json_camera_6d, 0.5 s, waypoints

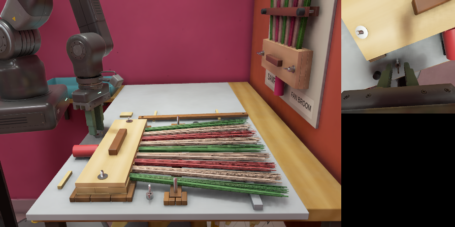R -211 42 805, 4 94 34, -33 33 -89, 26. Base. Camera 349, -4 -94 -34
{"arm": {"position": [-0.211, 0.042, 0.805], "rotation": [0.945, 0.078, -0.318, -0.326, 0.330, -0.886], "gripper": 0.026}, "base": [0.000, 0.000, 0.000]}

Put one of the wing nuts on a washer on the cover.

{"arm": {"position": [-0.211, 0.054, 0.810], "rotation": [0.945, 0.078, -0.319, -0.326, 0.330, -0.886], "gripper": 0.000}, "base": [0.000, 0.000, 0.000]}
